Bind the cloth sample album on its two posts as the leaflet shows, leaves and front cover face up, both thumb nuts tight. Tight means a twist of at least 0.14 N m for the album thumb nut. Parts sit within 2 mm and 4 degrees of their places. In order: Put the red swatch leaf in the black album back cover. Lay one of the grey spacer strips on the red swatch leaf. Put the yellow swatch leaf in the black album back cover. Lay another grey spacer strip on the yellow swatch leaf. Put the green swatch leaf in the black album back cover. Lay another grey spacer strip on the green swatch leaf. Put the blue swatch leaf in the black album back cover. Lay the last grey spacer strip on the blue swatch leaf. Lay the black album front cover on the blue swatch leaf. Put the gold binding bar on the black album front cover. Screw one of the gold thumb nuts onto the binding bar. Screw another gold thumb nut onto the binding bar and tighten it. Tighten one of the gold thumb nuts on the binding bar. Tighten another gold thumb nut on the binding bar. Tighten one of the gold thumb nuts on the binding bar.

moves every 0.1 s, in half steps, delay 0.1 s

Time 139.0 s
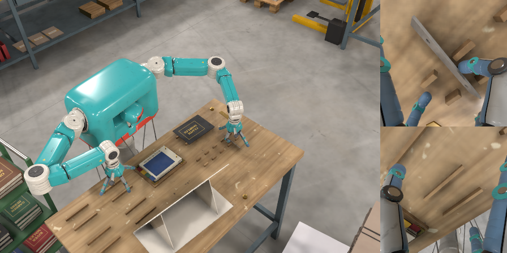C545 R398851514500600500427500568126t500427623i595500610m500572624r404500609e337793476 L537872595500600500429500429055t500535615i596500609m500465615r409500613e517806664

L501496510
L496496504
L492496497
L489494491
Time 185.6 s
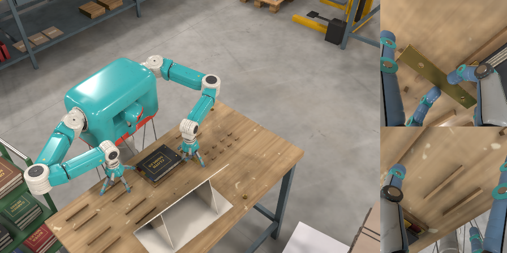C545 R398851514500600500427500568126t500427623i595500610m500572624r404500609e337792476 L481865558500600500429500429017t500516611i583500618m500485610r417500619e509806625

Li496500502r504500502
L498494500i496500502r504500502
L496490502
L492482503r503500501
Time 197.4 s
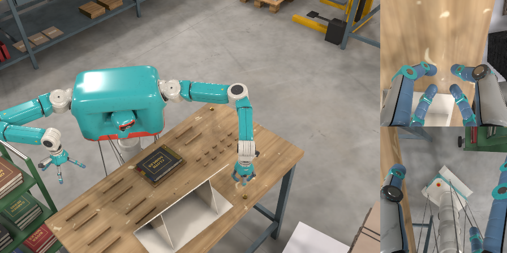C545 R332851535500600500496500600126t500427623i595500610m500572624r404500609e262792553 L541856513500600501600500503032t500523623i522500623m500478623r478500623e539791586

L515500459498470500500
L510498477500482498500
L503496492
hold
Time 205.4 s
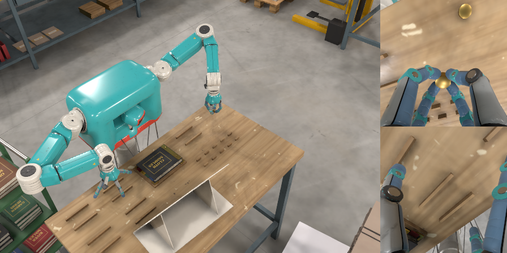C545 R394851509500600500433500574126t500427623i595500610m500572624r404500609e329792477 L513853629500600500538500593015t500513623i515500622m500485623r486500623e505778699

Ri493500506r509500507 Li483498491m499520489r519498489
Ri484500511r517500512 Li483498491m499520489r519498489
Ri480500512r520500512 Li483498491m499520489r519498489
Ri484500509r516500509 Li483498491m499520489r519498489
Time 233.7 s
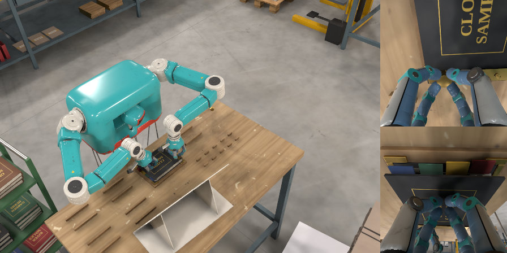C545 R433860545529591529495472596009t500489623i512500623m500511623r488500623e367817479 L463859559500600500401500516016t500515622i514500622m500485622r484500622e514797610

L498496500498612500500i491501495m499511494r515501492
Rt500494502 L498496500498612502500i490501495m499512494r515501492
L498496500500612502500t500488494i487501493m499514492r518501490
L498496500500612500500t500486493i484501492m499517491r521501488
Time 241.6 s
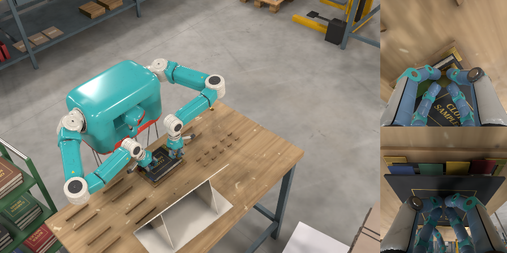C545 R433860545529591529495472596009t500489623i512500623m500511623r488500623e367817479 L463860559500600500576500435016t500515622i515500621m500485622r485500622e514796610

L500498504500616502500
Rt500495503 L500498502500606502500
L500498502500568500500t500485491i482501490r521501487
L500498504500530500500
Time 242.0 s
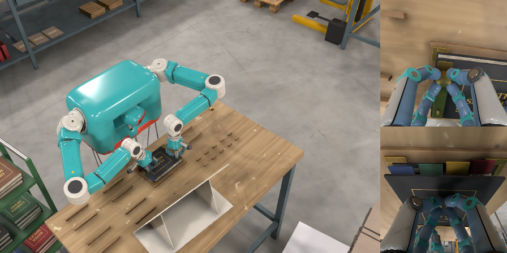C545 R433860545529591529495472596009t500489623i512500623m500511623r488500623e367817479 L463860559499600500503500400016t500515622i515500621m500485622r485500622e514796611

hold
Lt500484491i481501489r522501487
hold
Li481501489m500522487r522501486
L500498502502506500500
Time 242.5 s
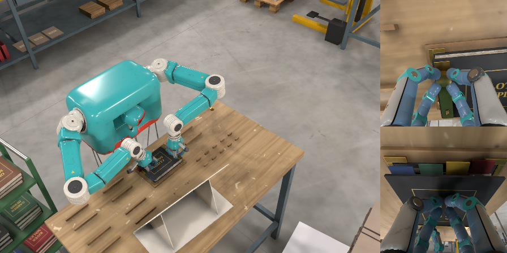C545 R433860545529591529495472596009t500489623i512500623m500511623r488500623e367817479 L463860559499600500490499401016t500515622i515500621m500486622r485500622e514796611

L500498502502542500500i481501489r522501486e498490496
L500498502500582500500i481501489r522501486
L500496502500604500500i481501489m500521487r522501486
L500496502500610502500i481502489r522501486
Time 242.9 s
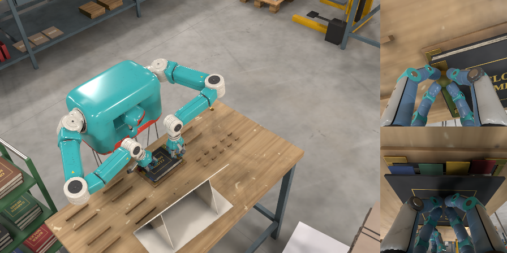C545 R433860545529591529495472596009t500489623i512500623m500511623r488500623e367818479 L463860559500600500460500408016t500515622i515500621m500486622r485500622e514795610

L500498502500612502500i481502489r522502486
Rt500494502 L500498502500610502500i481502489r522502486
L500496502500610500500i481502489r522502486
L500496500500612500500i481502489r522502486e500492500
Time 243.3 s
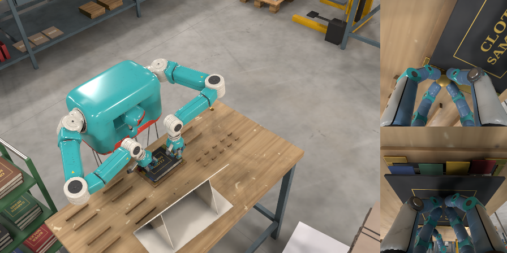C545 R433860545529591529495472596009t500489623i512500623m500511623r488500623e367818479 L463860559500600500406500466016t500515622i515500621m500486622r485500622e514795610

L500496500500612502500t500483490i481502489r522502486
L500498500500612502500i481502489r522502486
L500498500500612502500t500488494i488502495m500515493r515502492
L500496500500612500500t500489494i488502494r515502492
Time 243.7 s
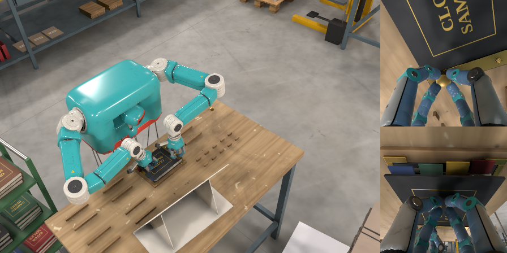C545 R433860545529591529495472596009t500488623i512500623m500511623r488500623e367817479 L463860559500600500411500546015t500515622i515500621m500485622r485500622e514794610

Rt500494503 L500496500500610500500i488502494m500515492r515502492
L500498500500612502500i488502494r515502492e500494500
L498498500500612502500i488502494m500515492r514502492
L498498500500612500500t500489494i488502494r514502492
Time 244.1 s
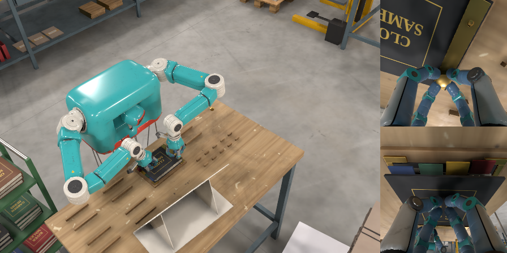C545 R433860545529591529495472596009t500489623i512500623m500511623r488500623e367817479 L463860559500600500473500596016t500515622i515500622m500485622r485500622e514794610

L498498500500612500500i488502494r514502492
L498496500500604502500t500487493i486502493m500517491r517502491
L498496500500568502500t500486492i484502491m500519489r519502489
L498498500500528500500t500484490i481502489m500521487r521502487
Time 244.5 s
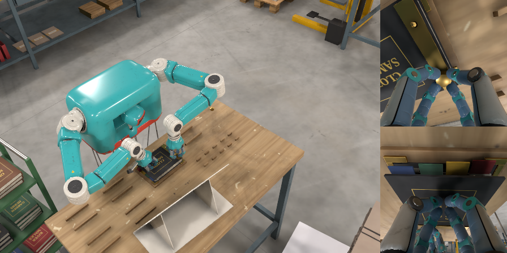C545 R433860545529591529495472596009t500489623i512500623m500511623r488500623e367817479 L463860559500600500551500586016t500515622i515500622m500485622r485500622e514794610

Lt500484491i482502490r521502488
L498496500500502500500i482502490r521502488
Li481502489m500521487r522502487
Lt500484490i481502489r522502487
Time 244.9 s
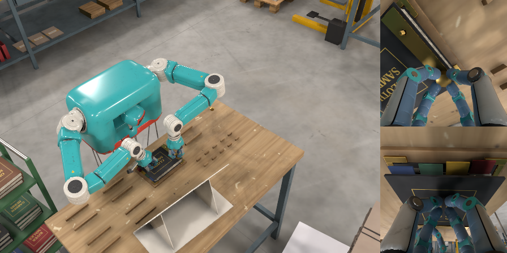C545 R433860545529591529495472596009t500489623i512500623m500511623r488500623e367817479 L463860559500600500561500579016t500515622i515500622m500485622r485500622e514794610

Lt500487493i485502492m500517491r517502491
Lt500496498i495501498m500506497r506501497
Lt500501500i501500500m500499500r499500500
Lt500502500i502500500m500498500r498500500
Lt500503500i503500500m500497500r497500500
Li503500500m500497500
Lt500502500i502500500
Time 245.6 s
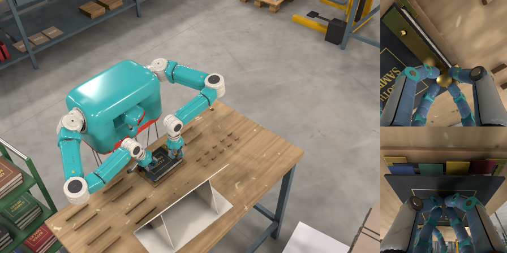C545 R433860545529591529495472596009t500489623i512500623m500511623r488500623e367817479 L463860559499600500562500579022t500518623i518500622m500483622r482500622e514794610

Li502500500m500498500r498500500
Lt500502500i502500500m500498500
L500490502i502500501m500497501r498500501
L500484504500492500500t500502501i502500501r498500501
L500486504500456498500
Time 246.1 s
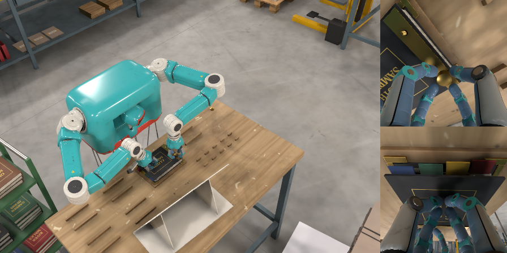C545 R433860545529591529495472596009t500489623i512500623m500511623r488500623e367817479 L463859559499600500561500579028t500521623i521500622m500479623r480500623e514794610

L500494502500416498500
L500496500500396500500i501500500r499500500e498494498
L500496502500390500500
Ri507500503 L500496502500388498500
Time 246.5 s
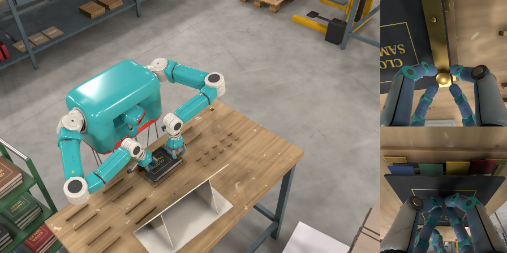C545 R433860545529591529495472596009t500489623i512500623m500511623r488500623e367817479 L463858559500600500505500600030t500522624i522500623m500478623r478500623e514792610

L500498500500388498500
L500498500500388500500
L500498500500386500500
L500496500500386498500
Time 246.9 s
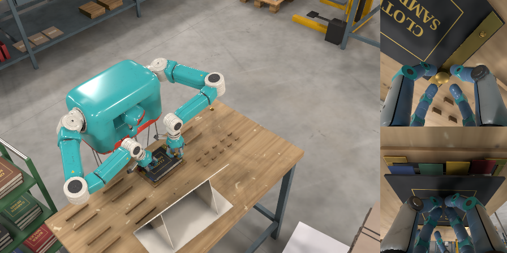C545 R433860545529591529495472596009t500489623i512500623m500511623r488500623e367817479 L463858560499600500429500571030t500522624i522500623m500478623r478500623e514792611

L498496500500388498500
L498496500500388498500
L500498502500388500500
L500498502500388500500e500492500
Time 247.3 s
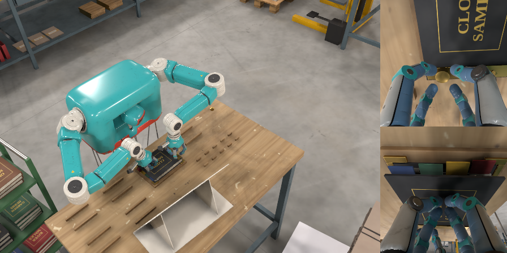C545 R433860545529591529495472596009t500489623i512500623m500511623r488500623e367817479 L463858559500600500400500495030t500522624i522500623m500478623r478500623e514793610

L500498500500388498500
L500496500500388498500
L498496500500388498500
L498496502500388498500
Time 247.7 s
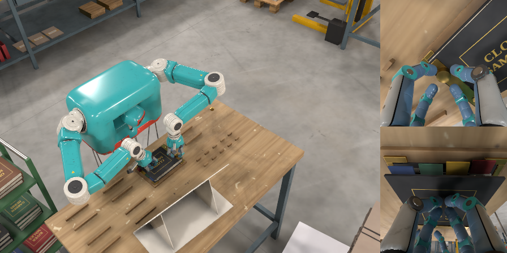C545 R433860545529591529495472596009t500489623i512500623m500511623r488500623e367818479 L463858560500600500436500423030t500522624i522500623m500478623r478500623e514792610

L500496500500388498500
L500496500500386498500
L500498500500386500500
L498498500500388500500
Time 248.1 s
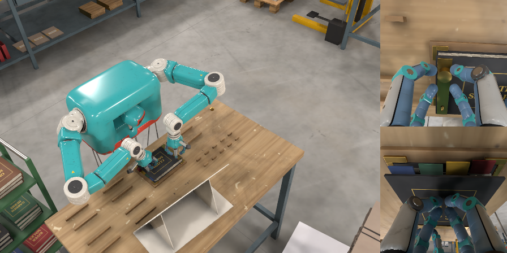C545 R433860545529591529495472596009t500489623i512500623m500511623r488500623e367818479 L463858560500600500514500401030t500522624i522500623m500478623r478500623e514792610

L500498502500388498500
Rt500495503 L500496502500388498500
L500496500500388498500
L498496500500388500500
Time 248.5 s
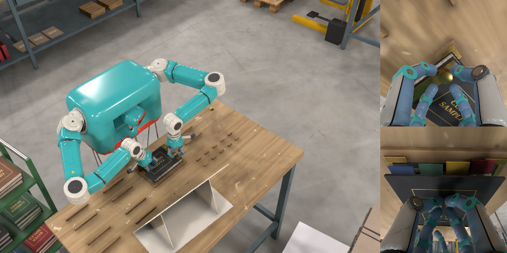C545 R433860545529591529495472596009t500489623i512500623m500511623r488500623e367818479 L463858560500600500582500443030t500522624i522500623m500478623r478500623e514792611

L498498500500388500500
Rt500494502 L500504500500388498500
L500508500500394498500t500495500i497500500m500504500r504500500
L500506500500430500500t500494500i496500500m500505500r505500500
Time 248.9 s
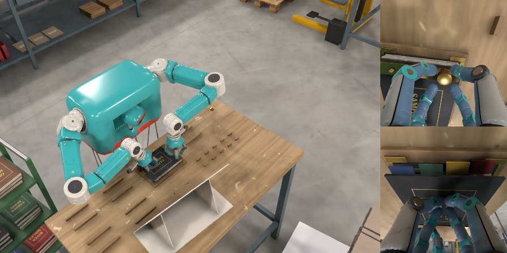C545 R433860545529591528495472596009t500489623i512500623m500511623r488500623e367817479 L463859559500600500598500522030t500522624i522500623m500478623r478500623e514792610

L500500502500470500500t500494499i496500500m500505500
Lt500496500i496500500m500505500r505500500
L500498500i496500500r501500500
Lt500497499i496500499m500505498r505500498
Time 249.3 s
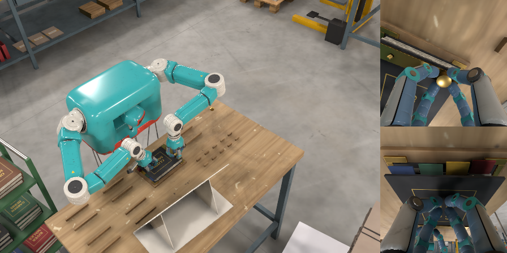C545 R433860545529591529495472596009t500489623i512500623m500511623r488500623e367818479 L463859560500600500590500543019t500516624i518500623m500483624r482500624e514793610

Lt500492496i490500495m500512494r512500494
Lt500491495m500513493r512500494
Lt500493496i493500496m500510494r510500495
Lt500494497i495500497m500509495r509500496
L498496502
L498496502500508500500t500493496i493500496m500512494r511500495
L500496502500546500500t500492496
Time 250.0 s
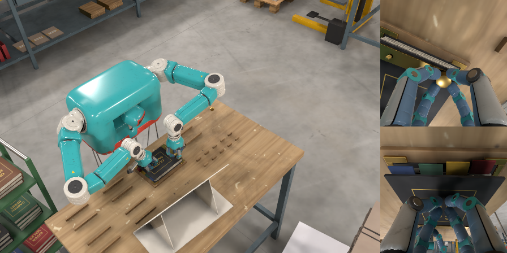C545 R433860545529591529495472596009t500489623i512500623m500511623r488500623e367818479 L463860559500600500591500542017t500515623i515500621m500484623r484500623e514793610

L500496502500588502500t500491495i490500495m500514493r513500493
L500496500500610502500t500489494i488500494m500517491r516500491
L500496500500616500500t500487493i486500493m500519490r518500490e500494500
L498496500500618500500i485500492m500519489r518500490
